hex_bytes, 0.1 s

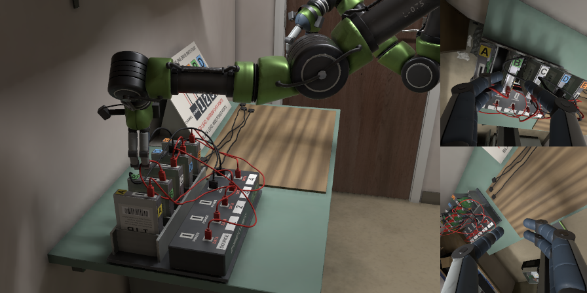R 214 368 1379, -33 92 -19, 70 38 60, 32, tips 0 -25 145, 12 24 146, -12 24 147. L -178 472 956, -3 99 12, 1 -12 99, 36, tips 0 27 146, 12 -26 147, -12 -25 147. Base. Camera 690, -1 43 90, 100 2 0

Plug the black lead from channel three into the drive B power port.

800800800800800800BF080080080080080080080080080081A8057FF8288518B9B5C800800800800800800800800800800800800
